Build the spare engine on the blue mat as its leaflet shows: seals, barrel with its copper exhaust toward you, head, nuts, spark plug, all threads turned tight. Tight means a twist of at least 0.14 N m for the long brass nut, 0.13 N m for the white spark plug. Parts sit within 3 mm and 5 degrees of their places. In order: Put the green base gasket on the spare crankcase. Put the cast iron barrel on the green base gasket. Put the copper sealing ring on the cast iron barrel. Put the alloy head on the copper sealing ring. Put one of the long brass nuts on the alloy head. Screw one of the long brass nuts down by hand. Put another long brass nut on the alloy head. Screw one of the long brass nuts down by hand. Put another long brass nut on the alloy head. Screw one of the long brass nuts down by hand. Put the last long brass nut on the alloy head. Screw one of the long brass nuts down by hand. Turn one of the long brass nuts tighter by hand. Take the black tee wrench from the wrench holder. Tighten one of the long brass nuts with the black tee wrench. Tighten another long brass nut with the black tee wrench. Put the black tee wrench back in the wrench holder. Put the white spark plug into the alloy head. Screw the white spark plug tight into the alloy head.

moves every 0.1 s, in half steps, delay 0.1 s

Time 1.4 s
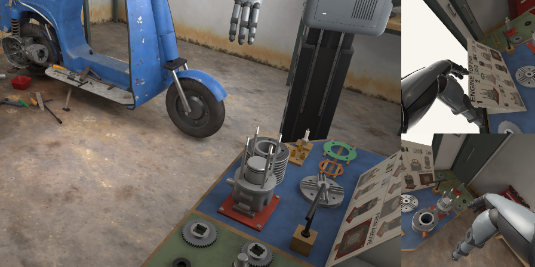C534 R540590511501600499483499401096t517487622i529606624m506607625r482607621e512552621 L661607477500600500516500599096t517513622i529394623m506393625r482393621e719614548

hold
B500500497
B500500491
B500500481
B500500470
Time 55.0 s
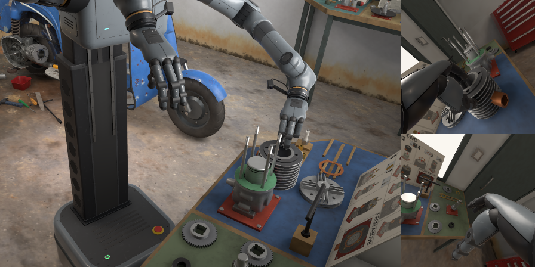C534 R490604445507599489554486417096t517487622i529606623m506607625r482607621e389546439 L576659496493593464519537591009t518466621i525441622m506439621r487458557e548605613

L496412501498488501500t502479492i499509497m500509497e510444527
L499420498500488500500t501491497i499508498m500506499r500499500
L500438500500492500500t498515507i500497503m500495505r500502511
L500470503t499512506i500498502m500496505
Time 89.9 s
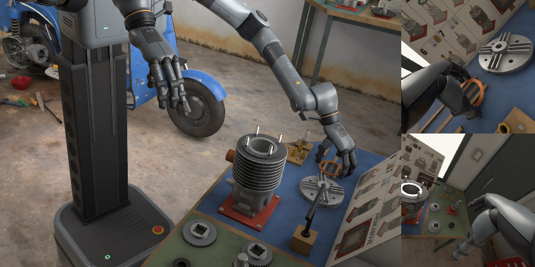C534 R489604445508599489554486417096t517487622i529606623m506607625r482607621e390546439 L619686499498600496432502574074t516501624i527410625m506410624r487460567e553612588

Lt500501500m500505500
Lm500505500
Lt500501500m500505500
Lm500505500
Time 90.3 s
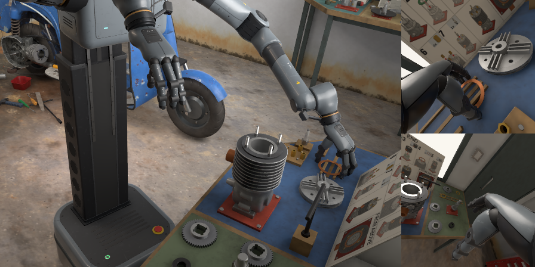C534 R489604445508599489554486417096t517487622i529606623m506607625r482607621e390546439 L619686499498600496432502574075t516502624i527410625m506412624r487460567e553612588

Lt501501500
Lm500505500
Lt500497500i500502500m500501500r500500499
Lt500494501i500503500m500502500r500500497
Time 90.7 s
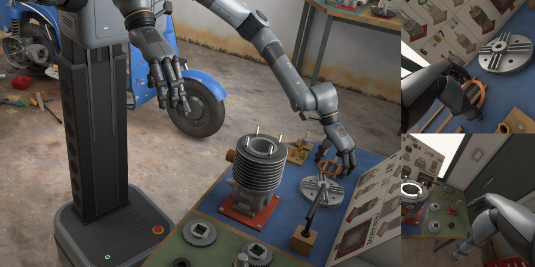C534 R489604445508599489554486417096t517487622i529606623m506607625r482607621e390546439 L619686499498600496432502574074t517503624i527411625m506414624r487460567e553612588

hold
Li500502500m500503500r500500497
Lr500500497
Lr500500497
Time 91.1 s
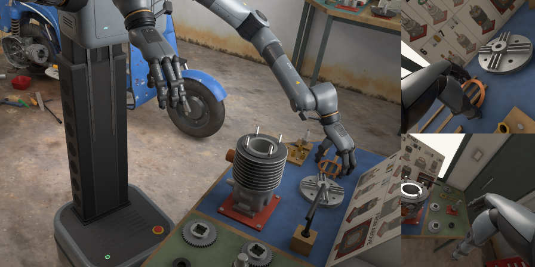C534 R489604445508599489554486417096t517487622i529606623m506607625r482607621e390546439 L619686499498600496432502574071t517501624i527413625m506413624r487460563e553612588

Lr500500497
L498502501r500499498
L498490501
L500474503500502500500
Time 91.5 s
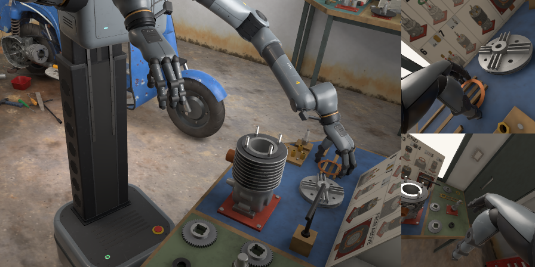C534 R490604445508599489554486417096t517487622i529606623m506607625r482607621e390546439 L619686499498600496432501573071t517501624i527413625m506413624r487459560e553611589

L503444500500510500500
L500420500500518500500
L500402500500524500500
L499394498500528500500
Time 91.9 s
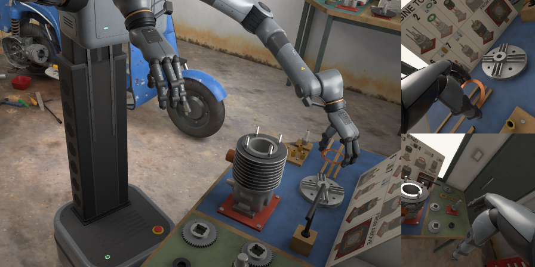C534 R490604445508599489554486417096t517487622i529606623m506607625r482607621e390546439 L619670499498600496441502581071t517501624i527413625m506414624r487459560e557603594

L487392490500532503500
L476396481500534503500
L457410470501534502500
L440422457500534500500
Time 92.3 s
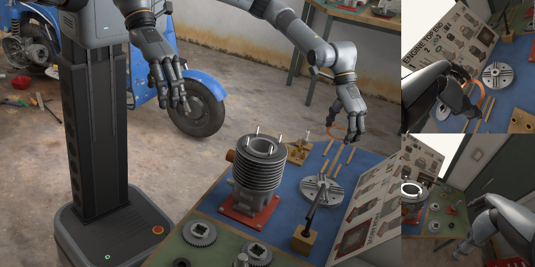C534 R490604445508599489554486417096t517487622i529606623m506607625r482607621e390546439 L613648495497600497463502593071t517501624i527413625m506414624r487459560e560592596

L428438451500532500500
L422448446501530502500e509486478
L418458444500528503500e508490474
L418458444498528501500
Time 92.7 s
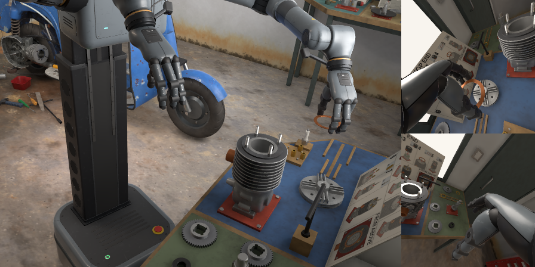C534 R490604445508599489554486417096t517487622i529606623m506607625r482607621e390546439 L597636484496600498485502599071t517501624i527413625m506414624r487459560e562589591

L418458444500528500500
L418458444501528502500
L418458444501528502500
L418458444498530501500
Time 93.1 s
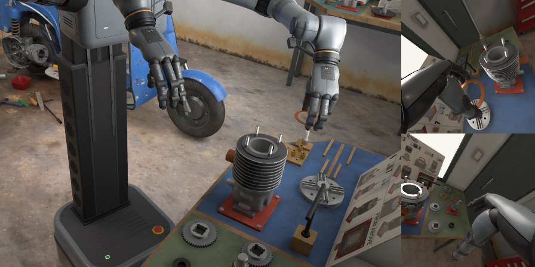C534 R490604445508599489554486417096t517487622i529606623m506607625r482607621e390546439 L578627471496600499507501600071t517501624i527413625m506414624r487459560e564589582

L418458444498530501500
L419460446500528500500
L427464450500526500500
L435474456500524500500
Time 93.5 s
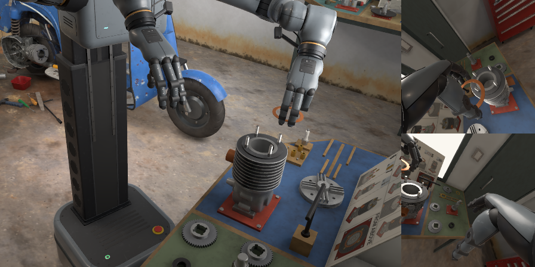C534 R490604445508599489554486417096t517487622i529606623m506607625r482607621e390546439 L561619459496600500528501596071t517501624i527413625m506414624r487459560e563589569

L448492467500524500500
L461512474498522501500
L476530485498518501500
L488538491498516501500e495510486
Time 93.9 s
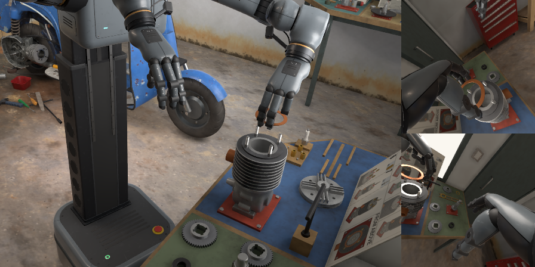C534 R489604445508599489554486417096t517487622i529606623m506607625r482607621e390546439 L552621453495600500544502590071t517501624i527413625m506414624r487459560e562591561

L495534496500512500500
L497522500500506500500
L498510501
hold
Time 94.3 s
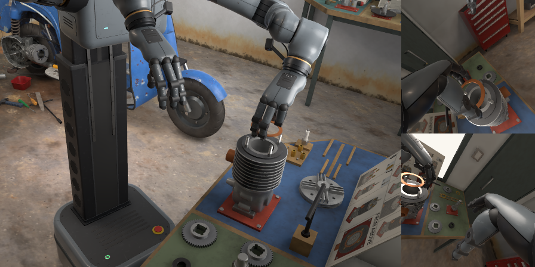C534 R490604445508599489554486417096t517487622i529606623m506607625r482607621e390546439 L551626453495600501549502587071t517501624i527413625m506414624r487459560e561592560

hold
L500508497
L499516496
L498520497
L499518498
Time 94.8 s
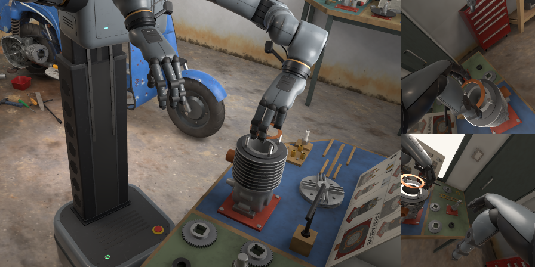C534 R490604445508599489554486417096t517487622i529606623m506607625r482607621e390546439 L551628452495600501549502587071t517501624i527413625m506414624r487459560e561593559

L500514500
L500510500
L498512501
L498514501
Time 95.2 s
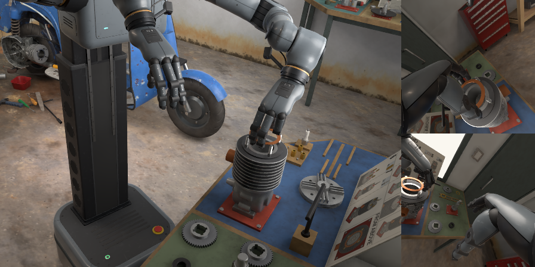C534 R490604445508599489554486417096t517487622i529606623m506607625r482607621e390546439 L551632452495600501549502587071t517501624i527413625m506414624r487459560e560594559

L499516498
L500518500
L500516500
L500512500t500498500
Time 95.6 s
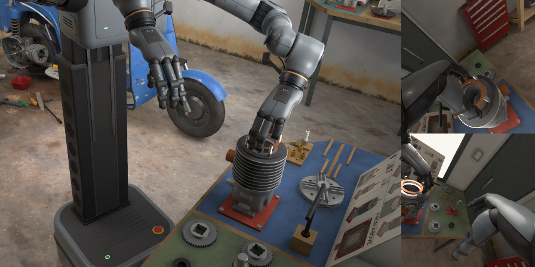C534 R490604445508599489554486417096t517487622i529606623m506607625r482607621e390546439 L551635452495600501549502587071t517501624i527413625m506414624r487459560e560596560

L500506500t500499500m500501500
L500502500t500499500i500499500m500499500
Lt500499500i500496500m500495500r500500502
L500500500i501494500m500494500r500501504
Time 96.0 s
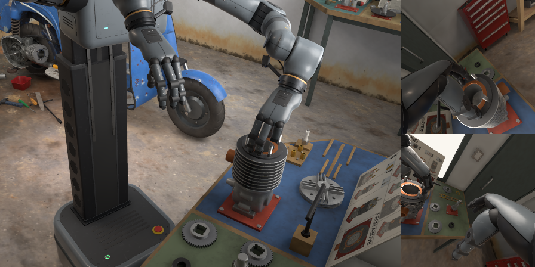C534 R490604445508599489554486417096t517487622i529606623m506607625r482607621e390546439 L551636452495600501549502587071t517501624i527413625m506414624r487459560e560596559

L500490500t500499500m500495500r500501504
L500478500t500498500i500498500r500501503
L500460500r500500502
L500448500r500500502
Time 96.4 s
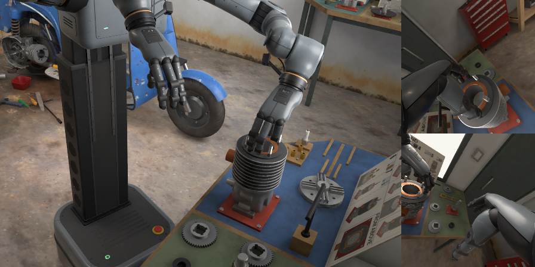C534 R490604445508599489554486417096t517487622i529606623m506607625r482607621e390546439 L551633452495600501549502587075t517499624i528408625m506408624r487460564e560595559

L500446500
L500452500r500500501
L500464500r500500501
L500478500
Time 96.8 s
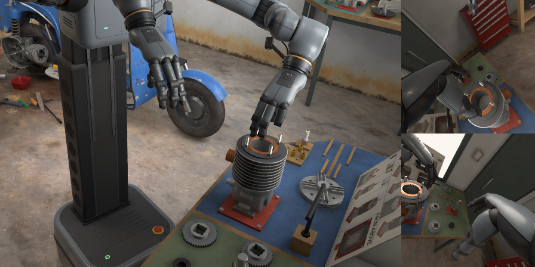C534 R490604445508599489554486417096t517487622i529606623m506607625r482607621e390546439 L551622452495600500549502587074t517498624i528408625m506408624r487460566e561591558

L500490500
hold
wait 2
Lm500501500
Lt499504500i500496501m500512499
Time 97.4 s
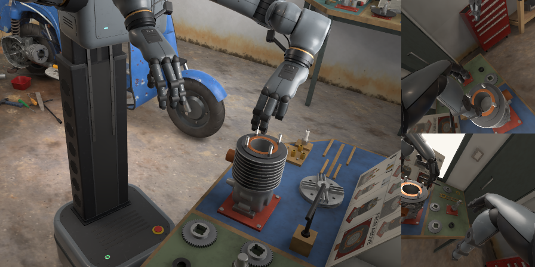C534 R490604445508599489554486417096t517487622i529606623m506607625r482607621e390546439 L551620452495600501549502587074t517498624i528408625m506408624r487460567e561590558

Lt500509499i501491500m500531485
Lt500512498i501489499m500543463
Lt500510498i501492498m500533459
hold
